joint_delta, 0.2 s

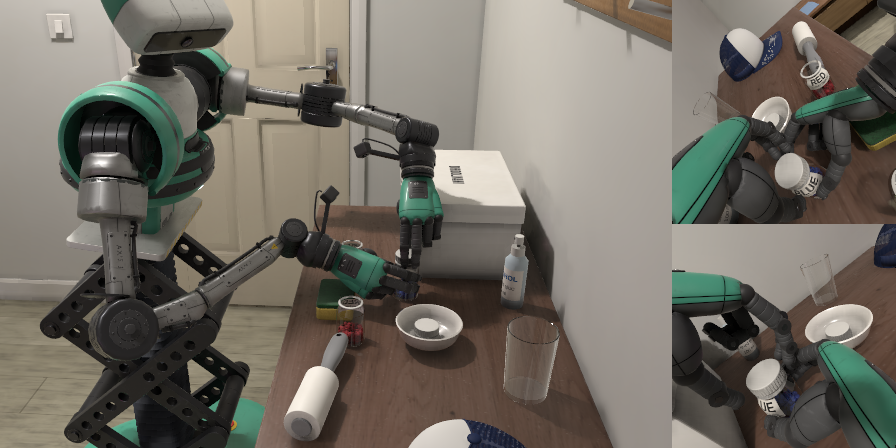R joints 10 35 -33 126 -25 -62 131, 524 -133 45, 73 51 -46, 57 -82 1, 40, tips 15 20 124, 23 74 125, 7 76 125, -10 43 56, -22 41 51. L joints 89 8 -81 67 98 -62 -34, 529 -131 90, 0 1 -100, -5 100 1, 51, tips 15 -14 125, 24 -80 125, 6 -80 125, -10 -40 66, -22 -39 59. Torso joints 235. Camera 487 -1212 639, -8 91 -41, 100 8 -1

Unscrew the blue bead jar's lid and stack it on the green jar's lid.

R500499499500499500501485t502525494i499489498m499486496r500500500l500500500 L490446537391562407291499t500500500i500500500m500500500r500500499l500500500
